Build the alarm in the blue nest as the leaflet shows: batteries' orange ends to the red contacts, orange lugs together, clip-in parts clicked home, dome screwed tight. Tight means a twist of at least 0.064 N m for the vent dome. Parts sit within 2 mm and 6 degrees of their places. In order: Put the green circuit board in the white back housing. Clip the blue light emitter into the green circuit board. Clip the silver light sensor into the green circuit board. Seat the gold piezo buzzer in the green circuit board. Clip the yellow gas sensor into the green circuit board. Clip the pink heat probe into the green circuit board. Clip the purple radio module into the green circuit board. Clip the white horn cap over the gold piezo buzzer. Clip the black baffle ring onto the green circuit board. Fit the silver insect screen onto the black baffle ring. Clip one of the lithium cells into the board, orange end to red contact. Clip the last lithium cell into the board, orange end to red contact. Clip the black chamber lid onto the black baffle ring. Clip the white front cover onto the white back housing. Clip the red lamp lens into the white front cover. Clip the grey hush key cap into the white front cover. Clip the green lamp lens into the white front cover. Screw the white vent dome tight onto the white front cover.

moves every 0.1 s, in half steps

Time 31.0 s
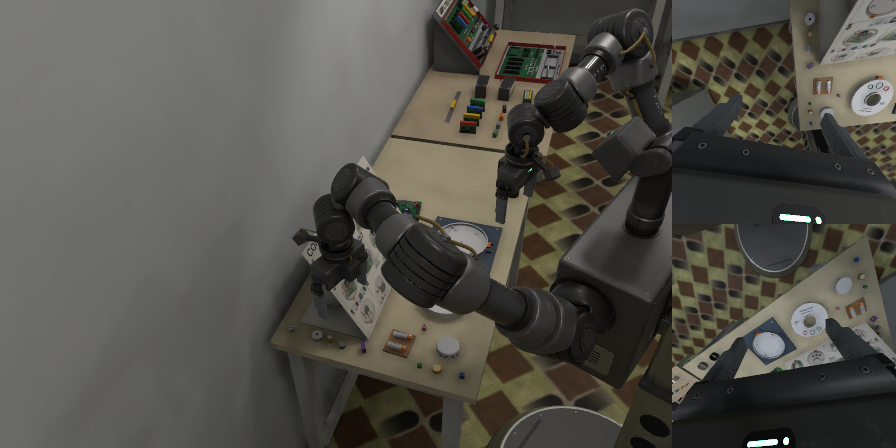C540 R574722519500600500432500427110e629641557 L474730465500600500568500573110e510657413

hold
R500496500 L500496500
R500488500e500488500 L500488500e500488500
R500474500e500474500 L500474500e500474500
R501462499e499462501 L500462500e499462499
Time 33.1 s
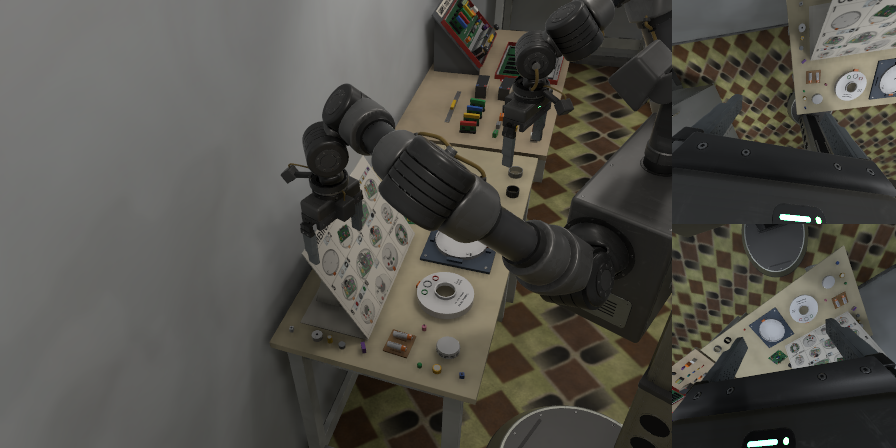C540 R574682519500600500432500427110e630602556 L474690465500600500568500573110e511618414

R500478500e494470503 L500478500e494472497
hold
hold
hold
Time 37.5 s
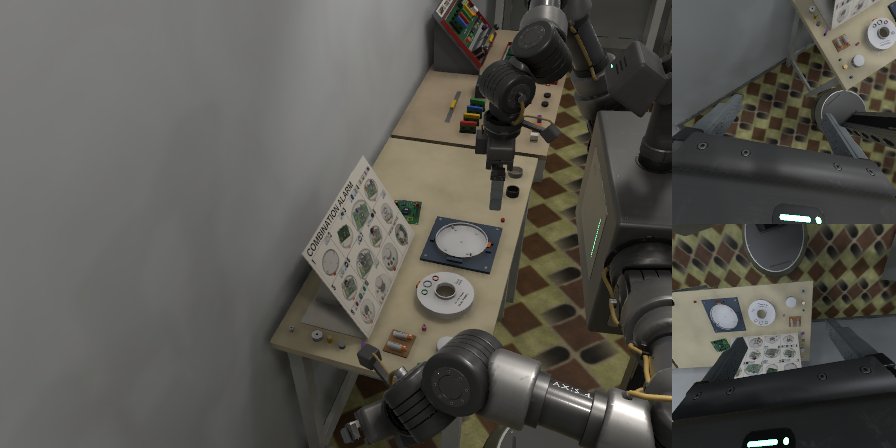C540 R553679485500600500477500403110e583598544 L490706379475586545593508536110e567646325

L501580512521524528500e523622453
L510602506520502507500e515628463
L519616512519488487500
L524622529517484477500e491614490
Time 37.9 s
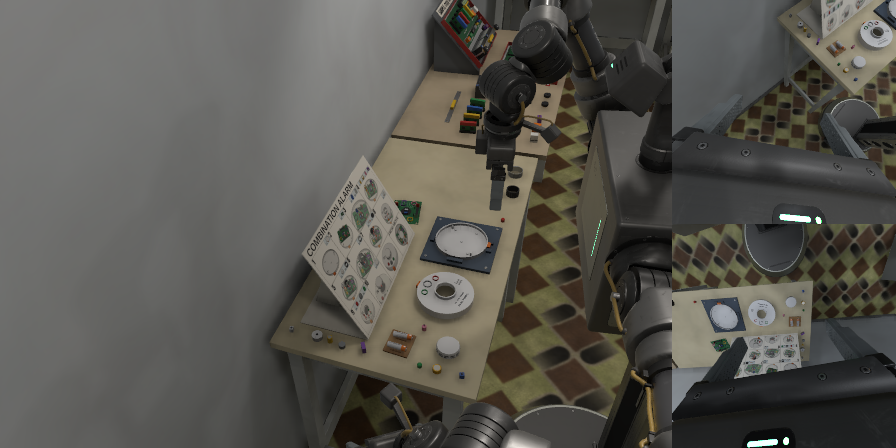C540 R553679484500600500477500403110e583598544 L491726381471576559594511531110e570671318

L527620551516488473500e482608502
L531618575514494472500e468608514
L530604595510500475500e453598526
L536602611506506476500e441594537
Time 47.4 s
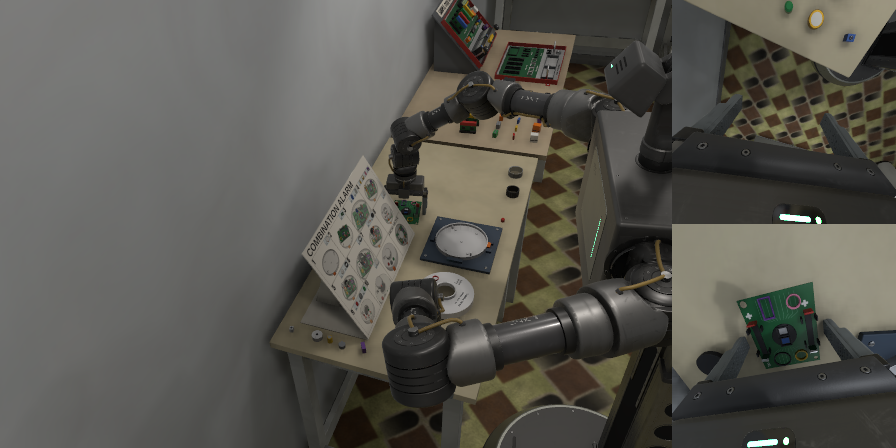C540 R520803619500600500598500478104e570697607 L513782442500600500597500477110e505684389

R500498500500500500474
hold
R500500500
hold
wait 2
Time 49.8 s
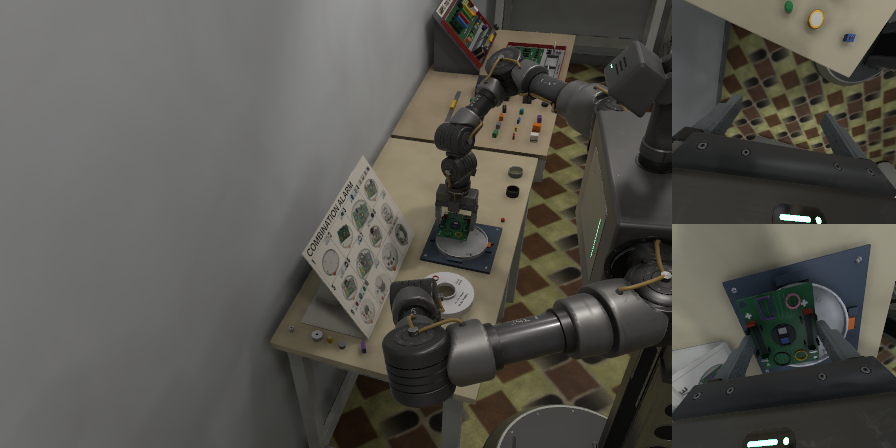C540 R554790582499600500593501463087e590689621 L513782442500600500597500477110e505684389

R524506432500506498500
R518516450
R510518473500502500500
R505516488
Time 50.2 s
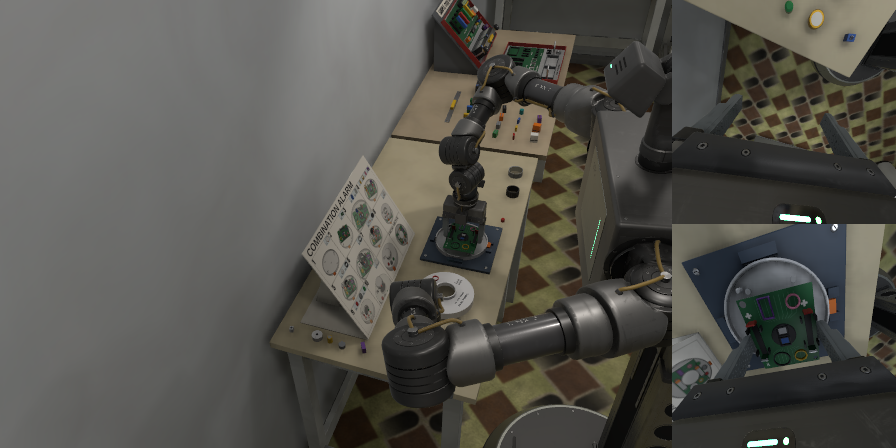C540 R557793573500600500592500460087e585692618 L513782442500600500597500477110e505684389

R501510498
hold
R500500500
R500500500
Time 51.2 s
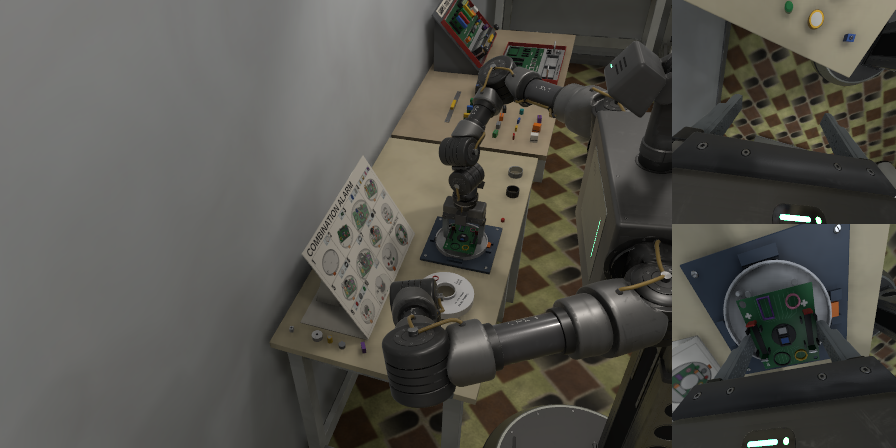C540 R557794575500600500592500461087e586693618 L513782442500600500597500477110e505684389

R499498519500498500500
R499498513
hold
hold
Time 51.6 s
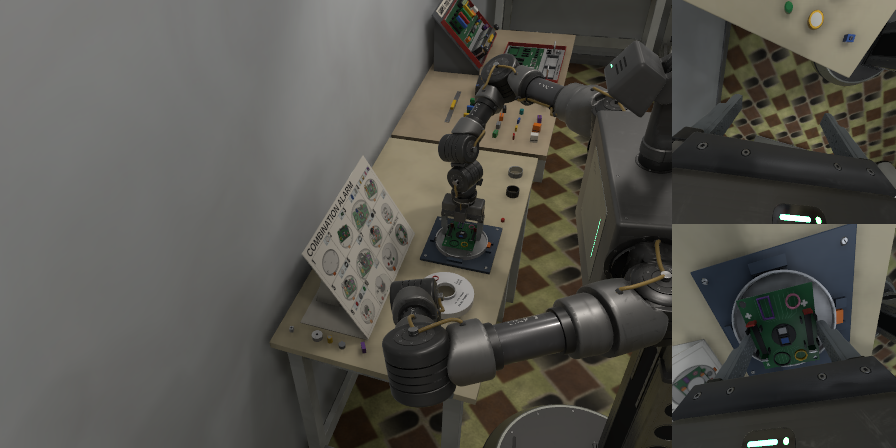C540 R557794577500600500592500462087e587693619 L513782442500600500597500477110e505684389

hold
hold
R502508500
R502516500498498500500
R502516500
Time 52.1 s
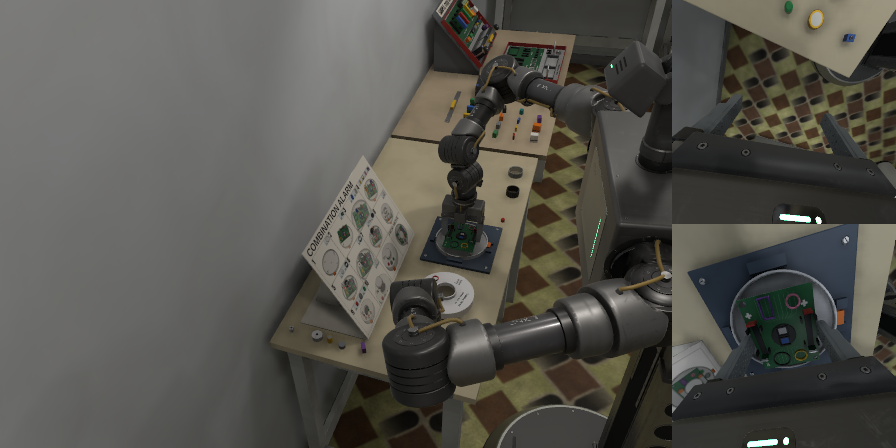C540 R557795577500600500593500462087e587694619 L513782442500600500597500477110e505684389

R500512500
R500510500
R500510500
R500510500e493500496
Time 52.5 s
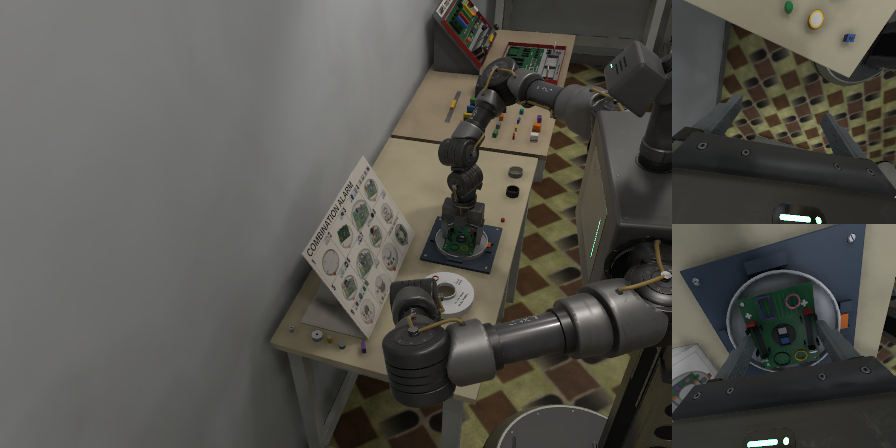C540 R557798577500600499593500462087e588695619 L513782442500600500597500477110e505684389

R500512500
hold
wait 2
R500502500
R500502500500500500512
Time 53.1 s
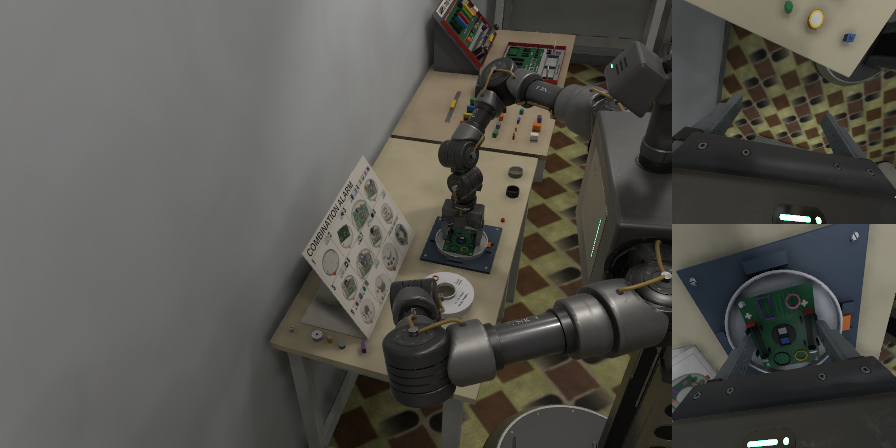C540 R557799577500600500593500463087e587695619 L513782442500600500597500477110e505684389

R500500500
hold
hold
hold
hold
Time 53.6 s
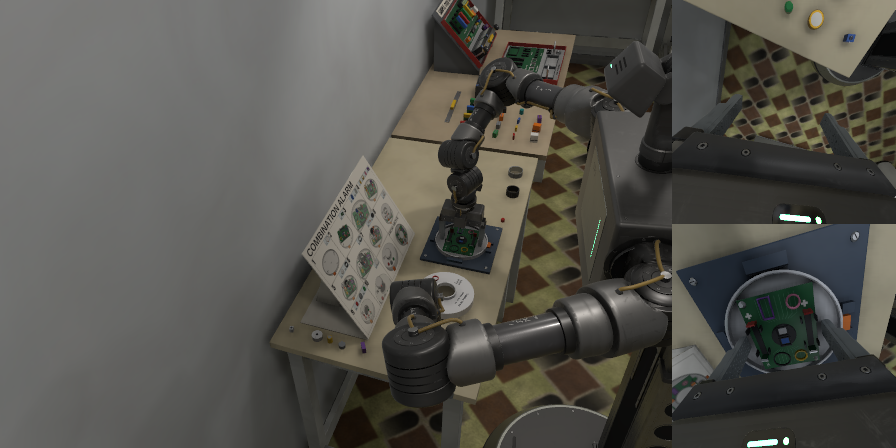C540 R557799577500600499593500463099e587695619 L513782442500600500597500477110e505684389

R500488500 L491498504
R500474498 L476498510500500502500
R498454484 L453494518
R495444464500498500500 L434492525
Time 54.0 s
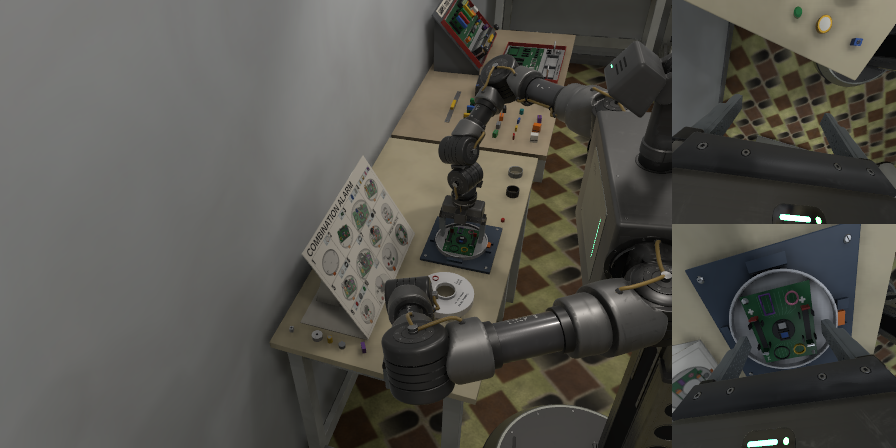C540 R557794576500600499593500462099e587692619 L508781444500600500597500477110e505683390

R489458431500494500500 L421490530
R484482403502492500500 L419492531498500500500
R482498387502490500500e396510431 L427492529
R481502385500490500460e397510419 L442494523
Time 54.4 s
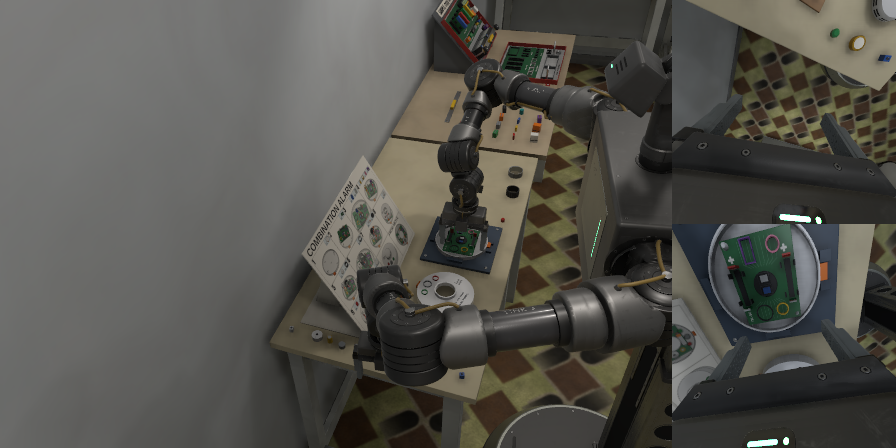C540 R554788559499600500594501467099e572692610 L493779450500600499597500477110e504682398

R483502385500490498460 L460494514
R483500385500490498460 L477496508
R483500385500490500460 L490498502
R483502385498490500460e426508395
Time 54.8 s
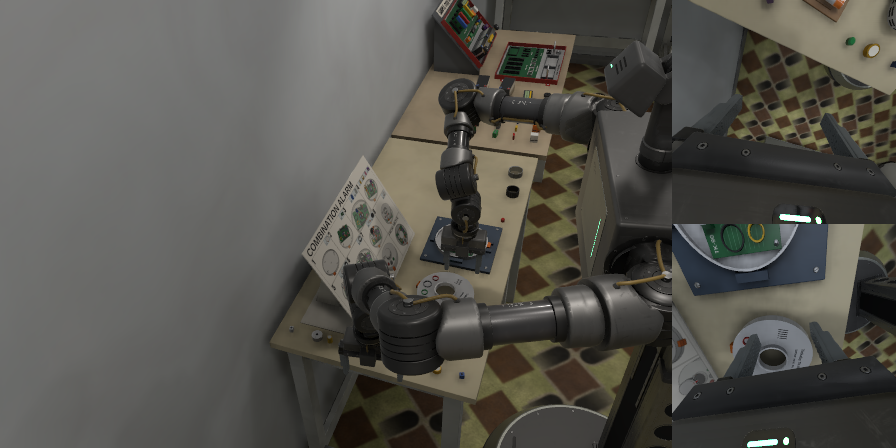C540 R550788535500600500597500474062e553695590 L487779452500600499597500477110e504682401

R483502385498490500468e429492382
R481502385500490500500e434484378
R481502385500492500500
R481500385500492500500
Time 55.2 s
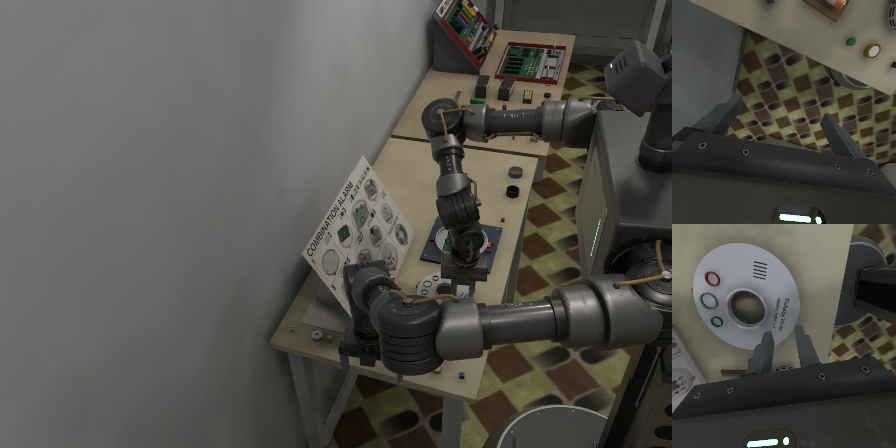C540 R546789512500600500598500480030e540694566 L487779452500600499597500477110e504682401

R482500387500490500500
R484502387500490500500
R484502387498490500500
R483500385499490502500e492504388
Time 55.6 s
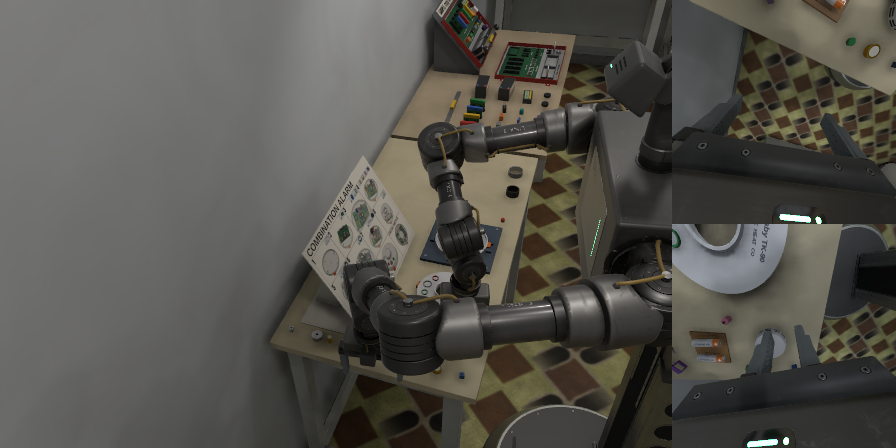C540 R543789488501600500599499487030e535696543 L487779452500600499597500477110e504682401

R484502395500492502500e498498393
R484504405500492500500
R487512425500494500500
R491520447498496500500
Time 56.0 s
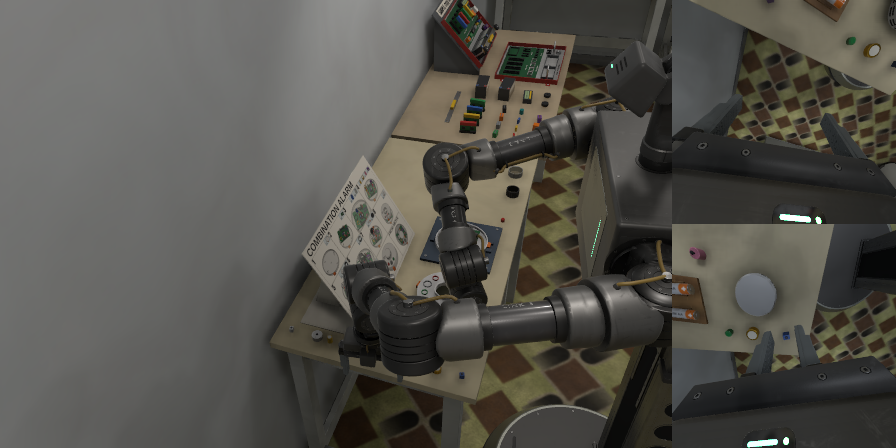C540 R540791468501600500600500493030e536696523 L487779452500600500597500477110e504682401

R497522472
R499520488499498502500
hold
hold
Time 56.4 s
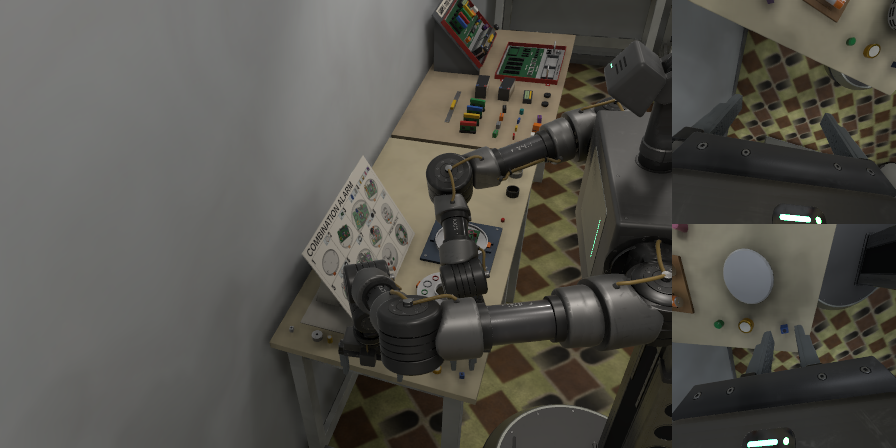C540 R539795465500600500600500494030e537699519 L487779452500600499597500477110e504682401

R500500500500500500500
hold
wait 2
R501506498500504500500
R501514496500506500500
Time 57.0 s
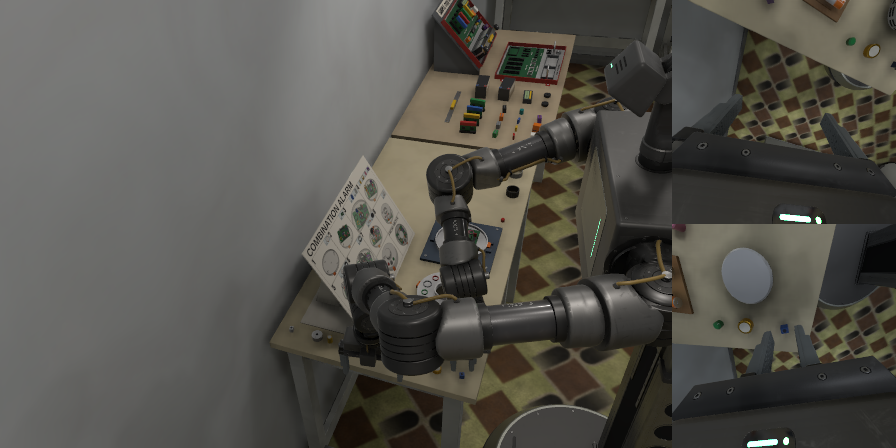C540 R539795464500600500600500492030e537700519 L487779452500600499597500477110e504682401

R499524494500508500500
R499528494500506500500
R499524496500504500500
R500516498
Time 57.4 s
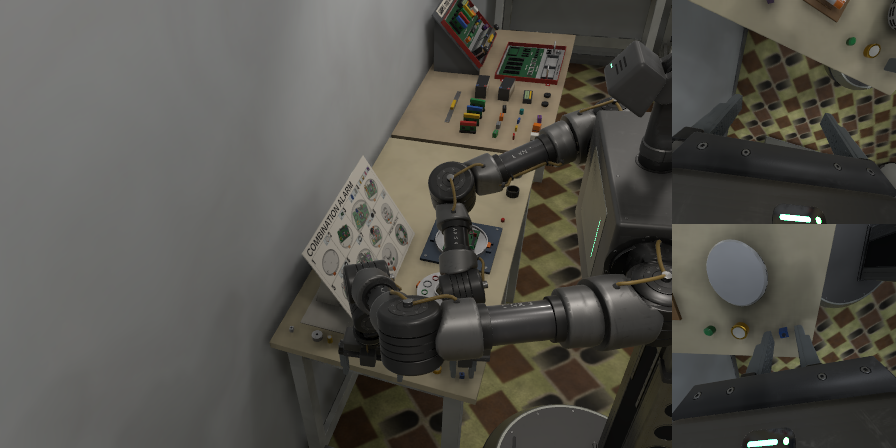C540 R539800463500600500599500489030e538704517 L487779452500600499597500477110e504682401

R500508500
hold
hold
R500500500500500500470
hold
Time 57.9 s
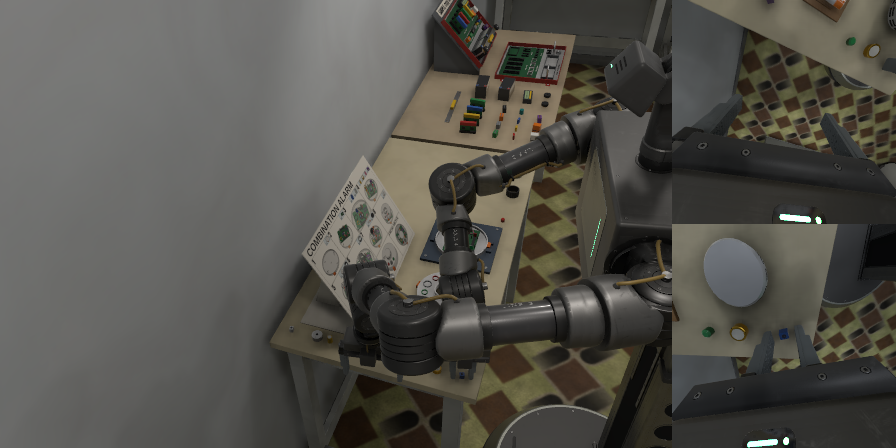C540 R539801463500600500599500489030e538704517 L487779452500600499597500477110e504682401

hold
hold
hold
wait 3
R500488502
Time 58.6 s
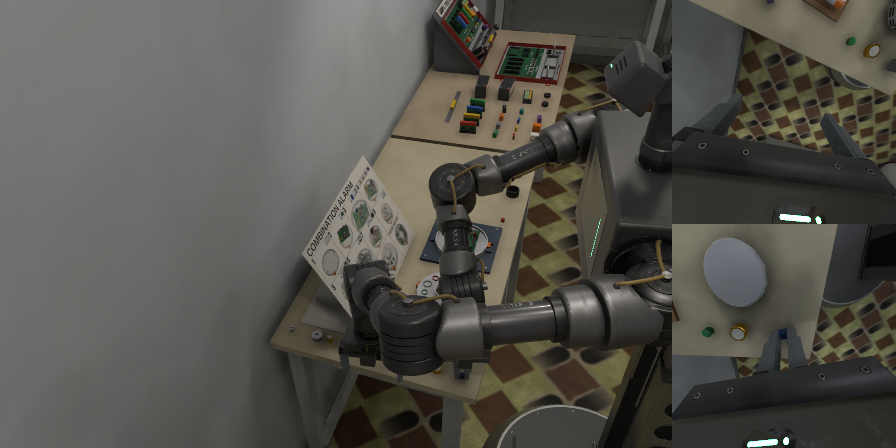C540 R539801463500600500599500489011e538704517 L487779452500600499597500477110e504682401

R501474504
R502454518500502500500
R506446540
R512458573500504500500e485466572
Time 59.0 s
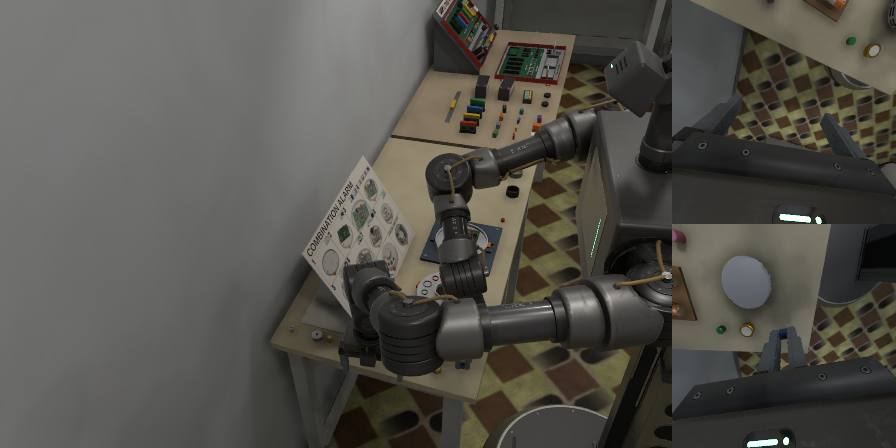C540 R539793467499600500599501488011e536699522 L487779452500600500597500477110e504682401

R515478601501506498500e489476596
R517490615501508498500e495484604
R517494617500508498500e499468603
R519494615500508500500e505466602
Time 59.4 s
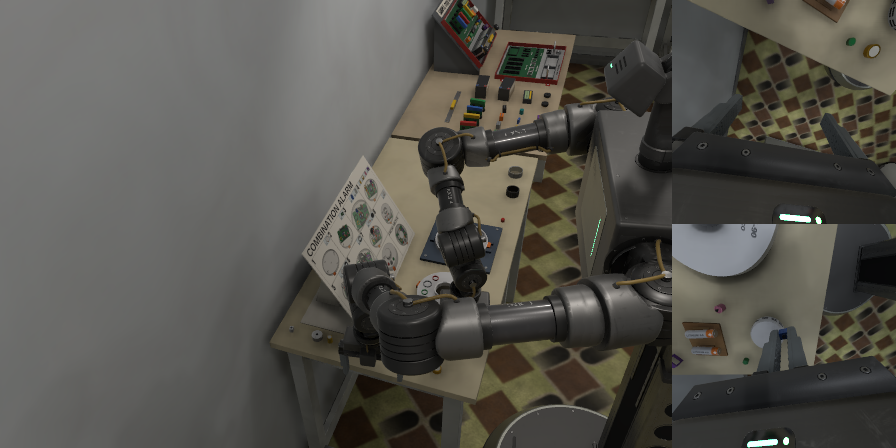C540 R542790489500600500599500483011e535694542 L487779452500600499597500477110e504682401

R521494614500508500500e514478606
R521494614502508500500e522486610
R517494615500508498500e533490613
R517494617500508498500e545498621
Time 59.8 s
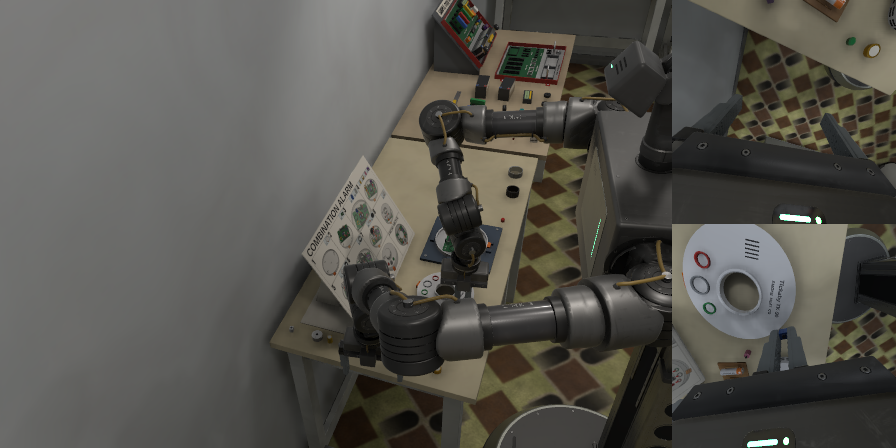C540 R546788512500600500597500477011e539690565 L487779452500600500597500477110e504682401

R519494615500508500500
R519494615502508500500
R519494615502508500500
R519494615500508500500
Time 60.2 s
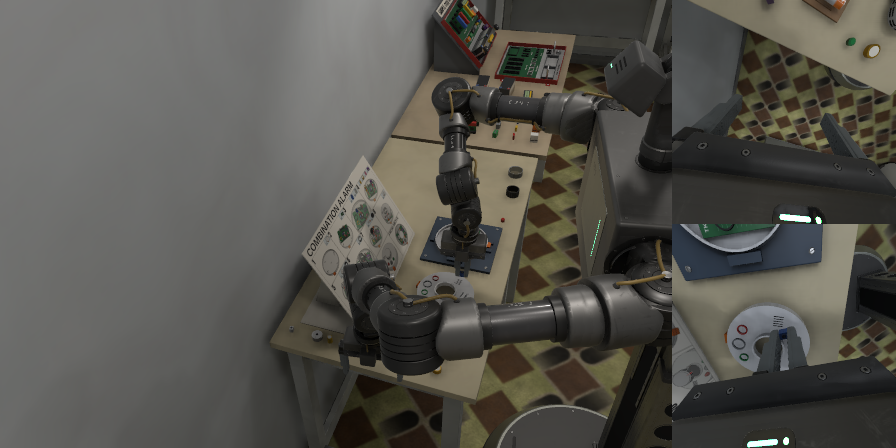C540 R550787536500600500596500472011e551689589 L487779452500600499597500477110e504682401

R519494615500508500500
R519494617500508500500e592478594
R518494613502508500500
R516496605502508500500
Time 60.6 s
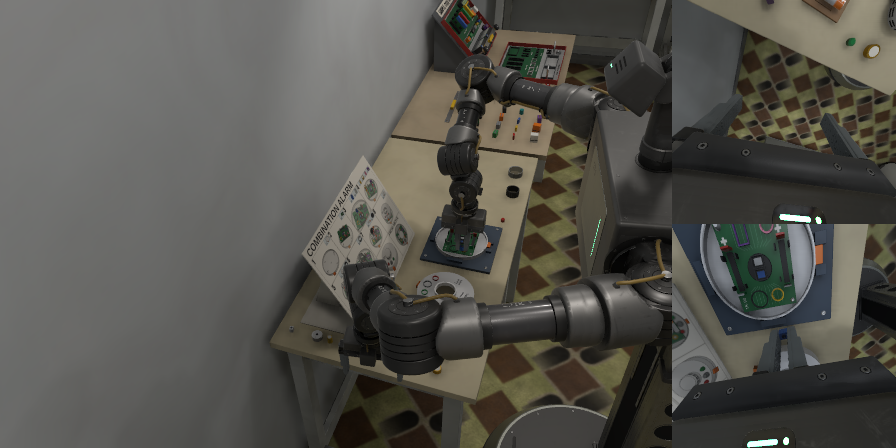C540 R554786559500600500594500466011e570685609 L487779452500600499597500477110e504682401

R514502596500508500500
R511518569
R507534546
R503534522502502500500
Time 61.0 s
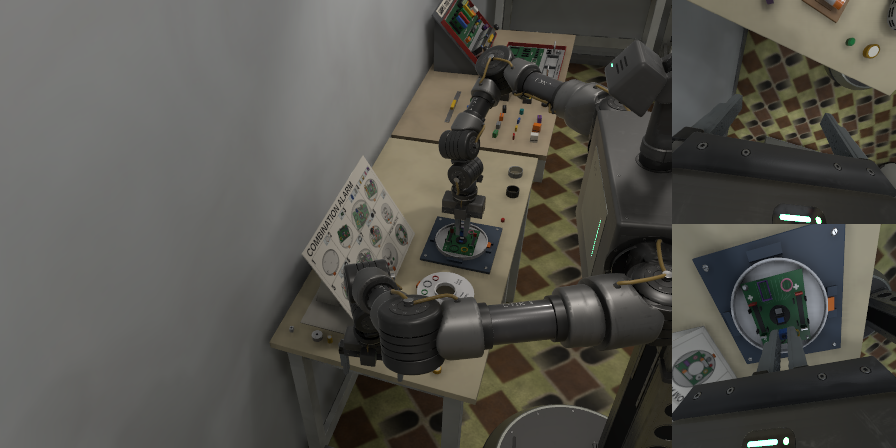C540 R556789575500600499593500463011e583686618 L487779452499600499597500477110e504682401

R500524506
hold
R500504500
hold
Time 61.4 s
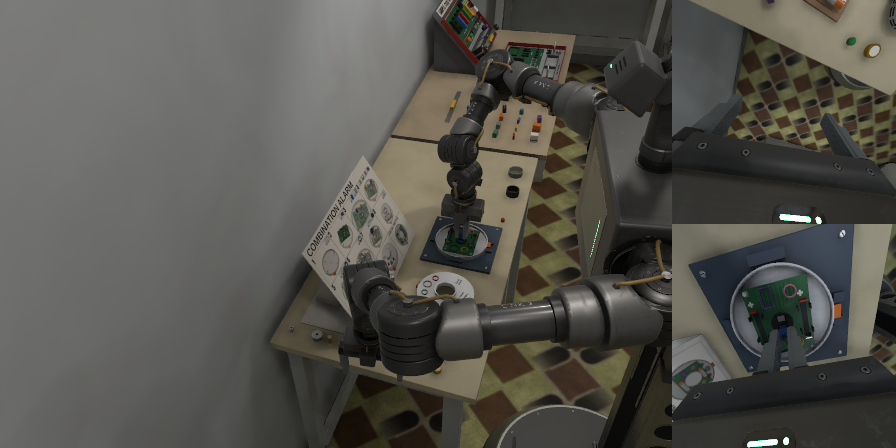C540 R556792576501600500593500462011e583688618 L487779452500600499597500477110e504682401

hold
hold
hold
hold
hold
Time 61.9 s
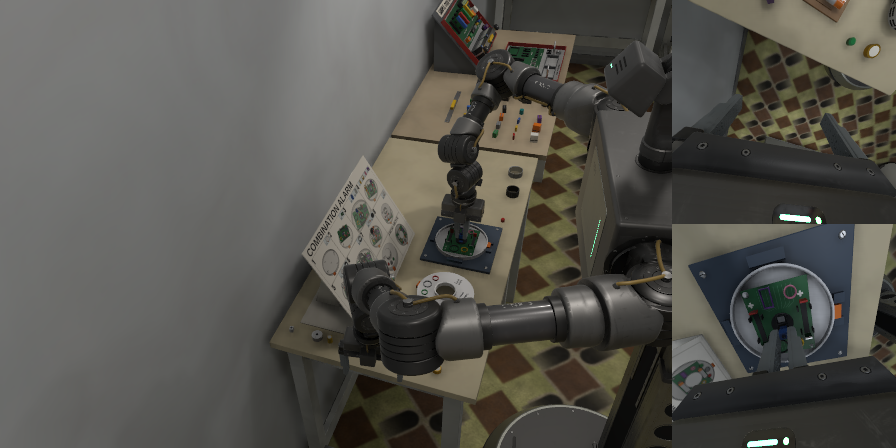C540 R556793576500600500593500462011e584688618 L487779452500600499597500477110e504682401

R500504498
R499510496500498502500
R500512498
R500510500
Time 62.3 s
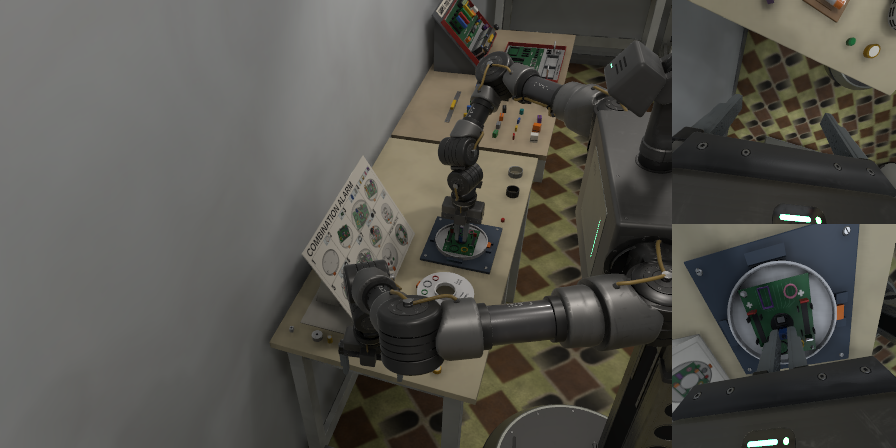C540 R556795575500600500593500463011e583690617 L487779452500600499597500477110e504682401

R500508500
R500510500
hold
R500504500
hold
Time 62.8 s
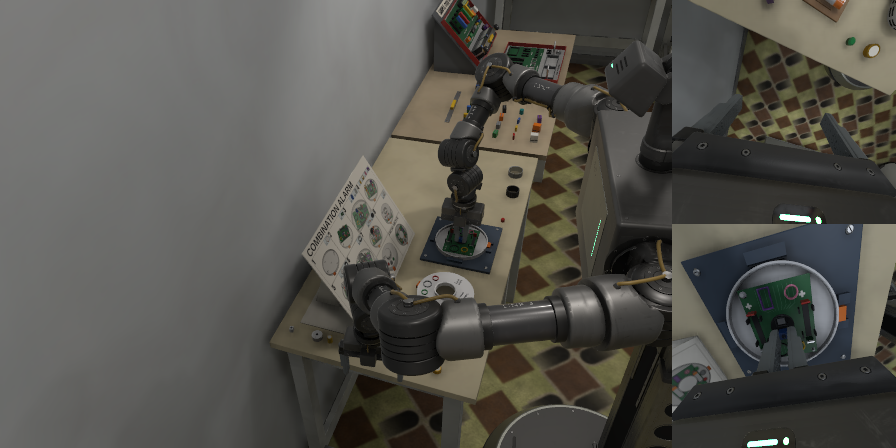C540 R556796575500600500593501463011e583691617 L487779452499600499597500477110e504682401

hold
R500508500
R500512500e495502497
R500516500
R500520500
R500520500
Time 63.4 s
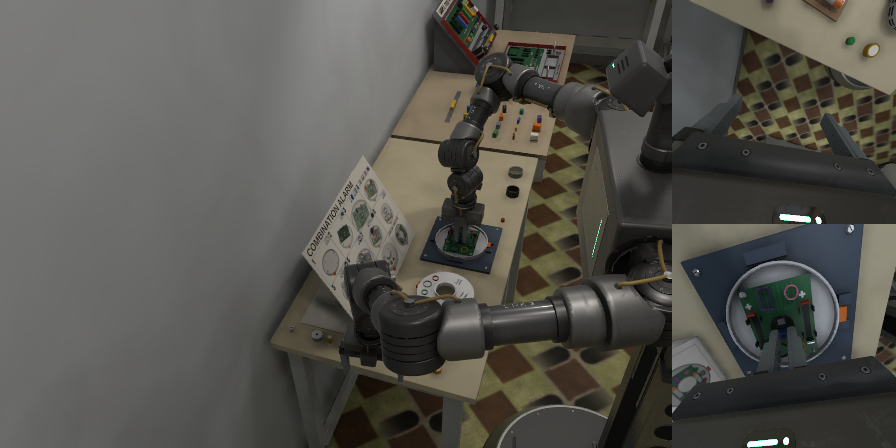C540 R556796575499600501593501463011e582690617 L487779452499600500597501477110e504682401

R500518500
R500510500
R502500500
R502496500
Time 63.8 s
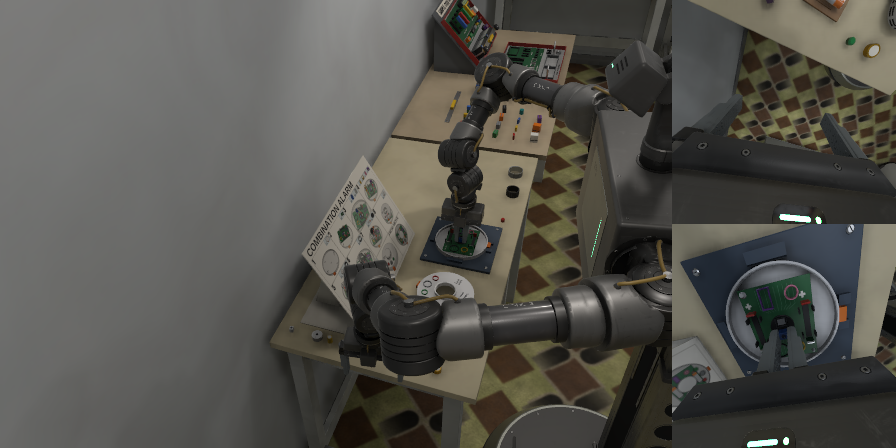C540 R556796575500600500593501463011e583690617 L487779452500600499597500477110e504682401

R500494500
hold
hold
hold
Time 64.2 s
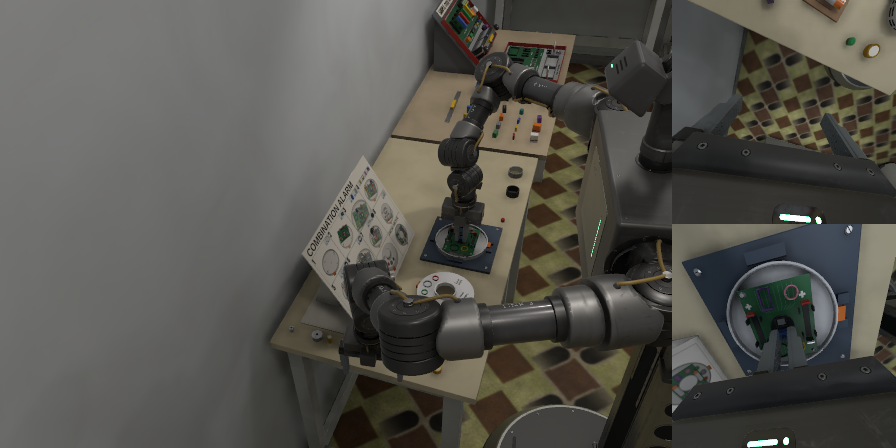C540 R556795575500600500593500463011e583690617 L487779452499600500597500477110e504682401

hold
hold
hold
hold
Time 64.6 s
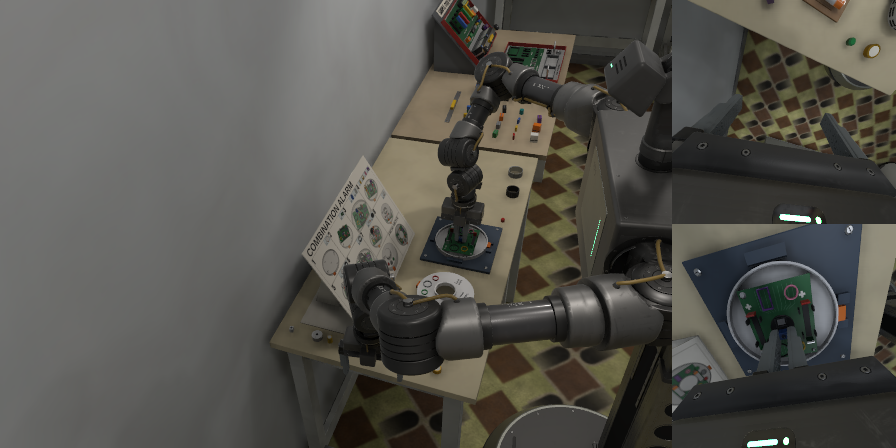C540 R556795575500600500593500463011e583690617 L487779452500600499597500477110e504682401

R502502500
R500504500
R500504500500500500510
R500502500500500500505
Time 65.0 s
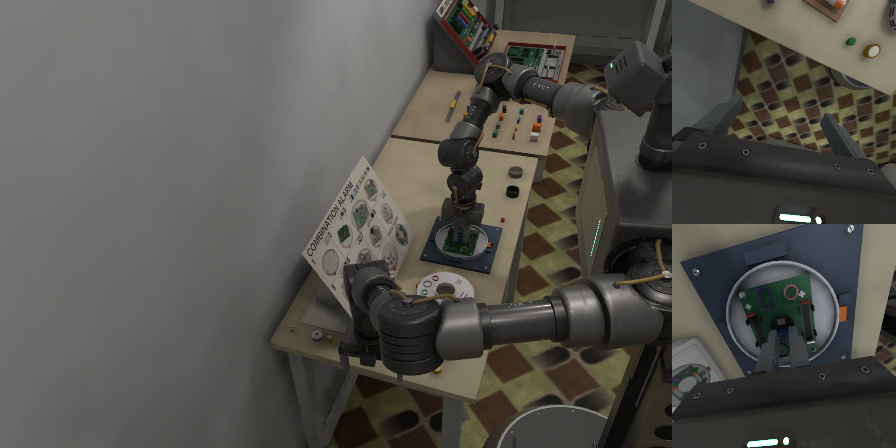C540 R556796575500600500593500463021e583690617 L487779452500600499597500477110e504682401

hold
hold
hold
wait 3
R500490498 L511500501
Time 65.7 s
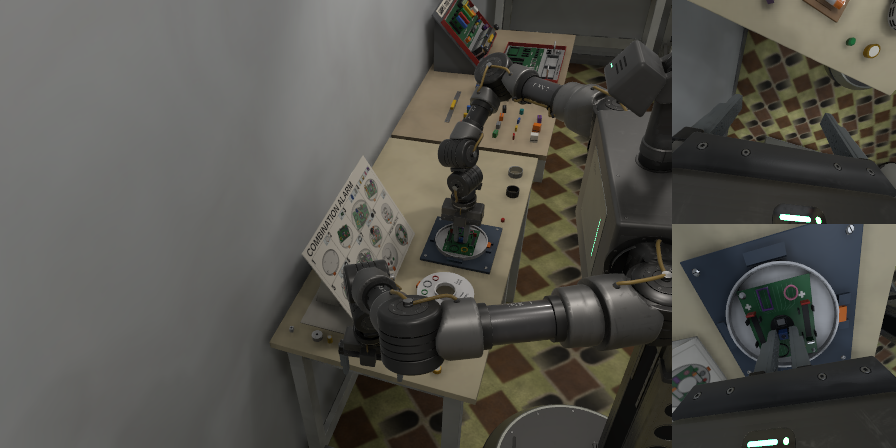C540 R556796575500600500593500463016e583690617 L487779452500600499597500477110e504682401

R498478499 L523500502
R490460494 L544500503
R478448487e496486499 L558500502e500498492
R452448475e460462479 L561500503e501496496
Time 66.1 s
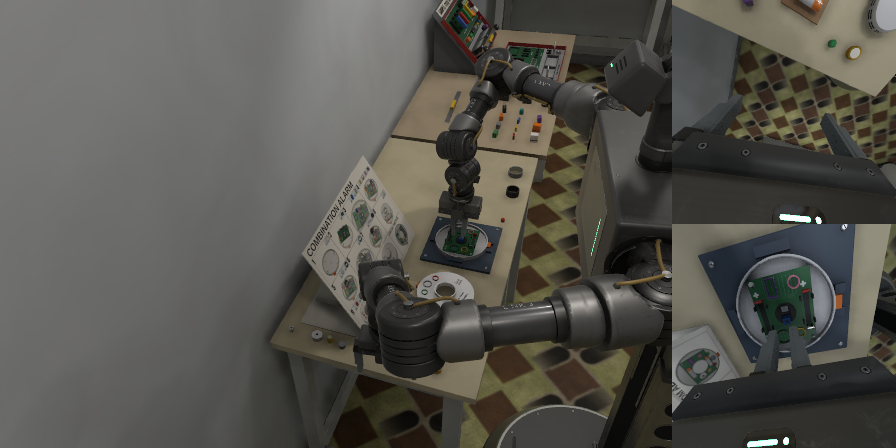C540 R553787574499600500593501463016e582687617 L496779453499600500597501477110e504682400

R431456464 L552500503
R420466462 L535500501501502498500
R429474464 L523502500
R441480470
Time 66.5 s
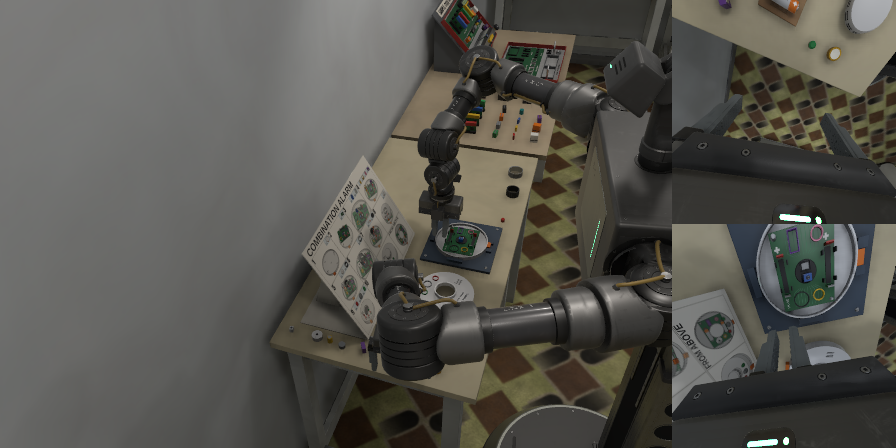C540 R538781566500600500593500463016e570681609 L503779453500600500597500476110e504682399

R455484478
R469488485
R481492490
hold
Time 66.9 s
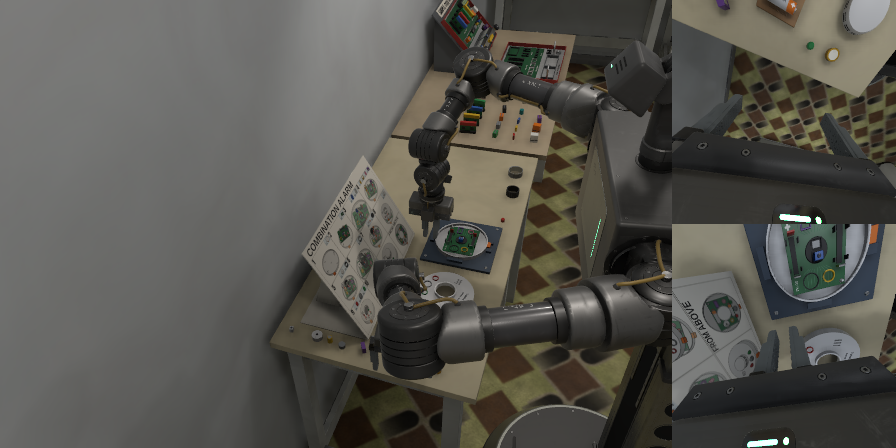C540 R532779563500600500593500463016e565679605 L503779454500600500597500476110e504682400

R498500499
hold
hold
B500500498
B500500489
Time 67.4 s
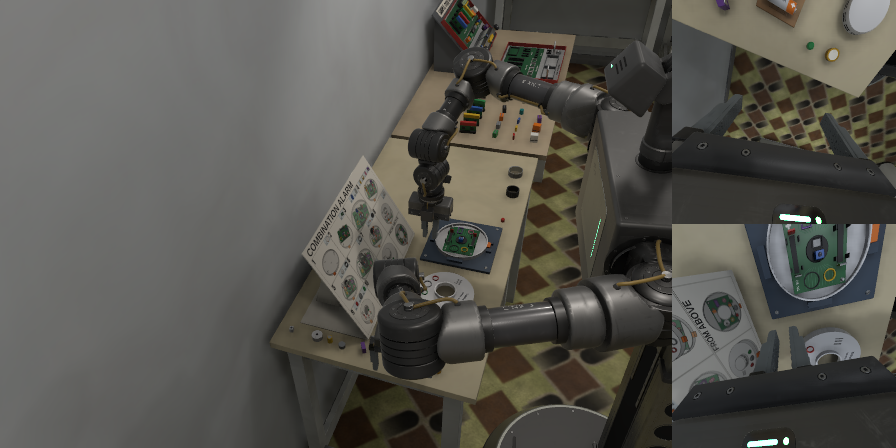C540 R532779563500600500593500463016e565679605 L503779454500600500597500476110e504682400

B500500476
R503500503 B500500462
B500500451
L502498506 B500500440
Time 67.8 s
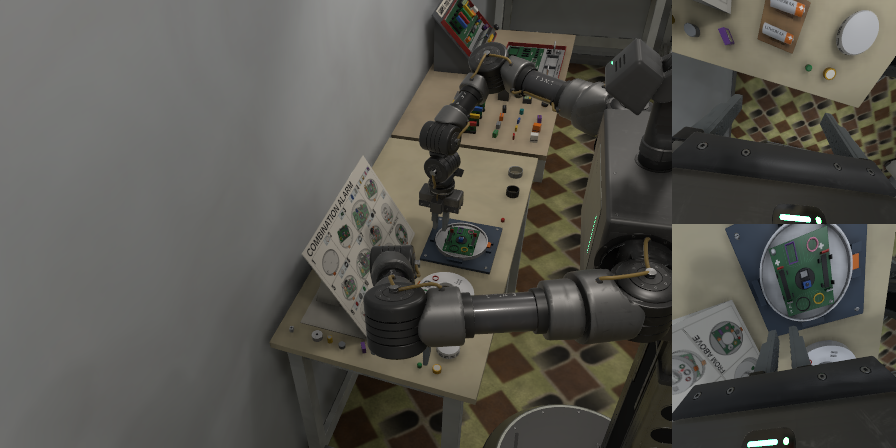C540 R542779573500600500589500454016e579679611 L503779466500600500594500467110e498682412

B500500433
R503500501 B500500427
B500500423
B500500421
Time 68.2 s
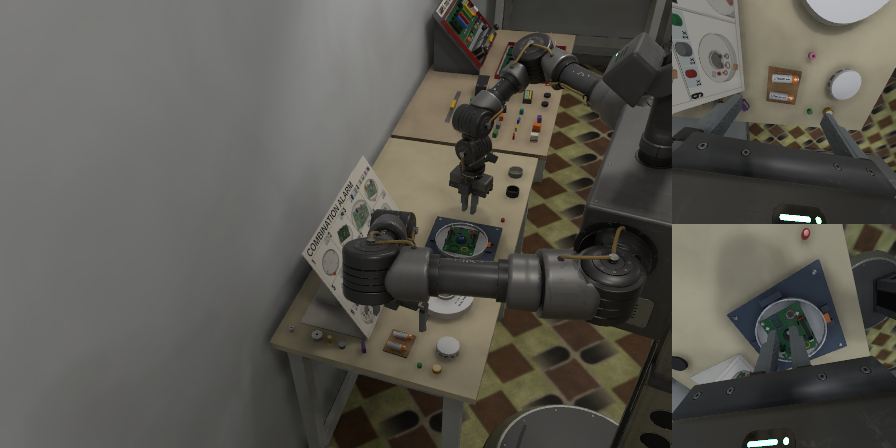C540 R566779589500600500577500436016e610679619 L505779493500600500585500448110e489682442

B500500422
B500500422
B500500428
B500500434
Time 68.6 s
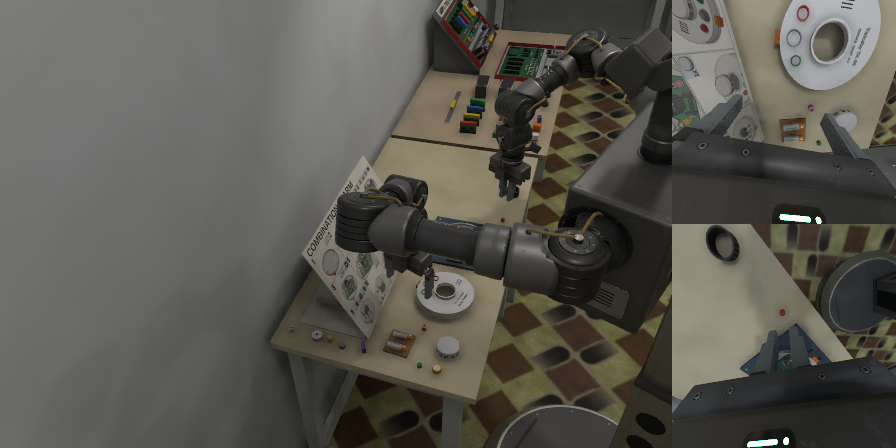C540 R595779600500600500561500421016e645679619 L514779521500600500571500430110e487682474

B500500444
B500500454
R497498497 B500500465
L500500497 B500500479
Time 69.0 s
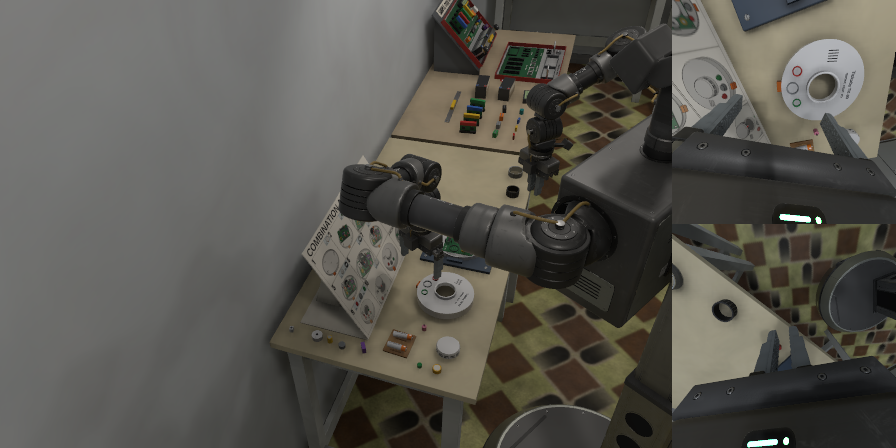C540 R614779604500600500549500413016e666679616 L523779536500600500561500421110e490682494

R496498499 L498500496 B500500490
R496500499
L497500498
hold
